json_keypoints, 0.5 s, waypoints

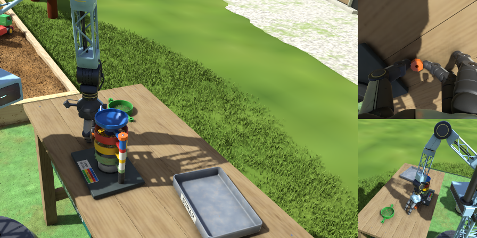R 205 496 781, 1 0 -100, -52 85 -1, 26, tips 0 -27 174, 30 94 176, 0 22 176, -30 95 176. Base. Camera 1096 -392 1652, -41 75 -52, 83 54 12
{"arm": {"points": [203.6, 496.7, 901.4, 216.7, 476.7, 781.6, 192.6, 516.0, 781.2], "thumb": [0.0, -27.4, 173.7], "index": [30.3, 94.3, 176.2], "middle": [0.0, 22.0, 176.1], "ring": [-30.3, 95.0, 176.2]}, "base": [0.0, 0.0, 0.000]}

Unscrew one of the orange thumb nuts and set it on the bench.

{"arm": {"points": [204.6, 495.4, 909.7, 221.9, 468.5, 789.7, 188.6, 522.6, 789.6], "thumb": [0.0, -37.3, 176.1], "index": [30.3, 94.0, 176.4], "middle": [0.0, 29.7, 177.6], "ring": [-30.3, 94.9, 176.4]}, "base": [0.1, 0.0, -0.001]}
